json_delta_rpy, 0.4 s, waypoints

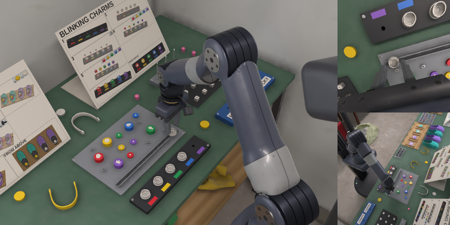R 523 -178 849, -1 1 -100, 0 100 1, 36. Base. Camera -52 570 1874, 43 -55 -71, -79 -62 0

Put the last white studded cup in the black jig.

{"arm": {"position": {"x": -0.7, "y": 1.4, "z": -15.6}, "rotation": {"roll": -0.1, "pitch": -0.1, "yaw": 0.0}}, "base": {"forward": 0.0, "left": -0.3, "turn_left": 0.0}}
